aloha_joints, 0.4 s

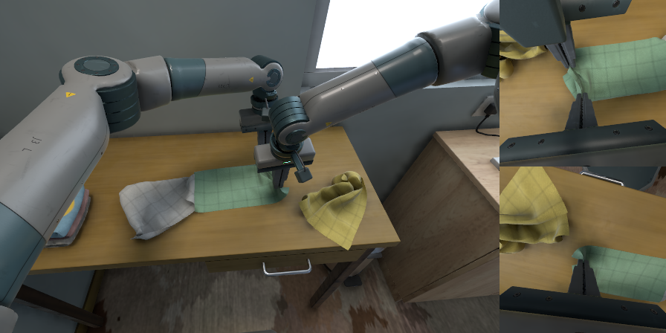R joints 104 27 -121 122 -104 65 -89, 536 -118 878, 19 -2 -98, -9 99 -4, 2. L joints 89 -1 -102 65 -76 82 69, 624 -92 874, -18 -3 -98, -10 99 -1, 3. Torso joints 695. Base. Head -5 49. Camera 135 -8 1417, 65 -5 -76, -8 -100 0
[1.551, -0.011, -1.780, 1.133, -1.325, 1.425, 1.209, 0.02, 1.811, 0.477, -2.106, 2.124, -1.823, 1.141, -1.547, 0.02, 0.695, 0.000, 0.000, 0.000, -0.081, 0.851]

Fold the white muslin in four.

[1.577, 0.097, -1.735, 1.256, -1.303, 1.394, 1.218, 0.03, 1.875, 0.370, -2.072, 2.095, -1.706, 1.221, -1.519, 0.04, 0.697, 0.000, 0.000, 0.000, -0.082, 0.851]
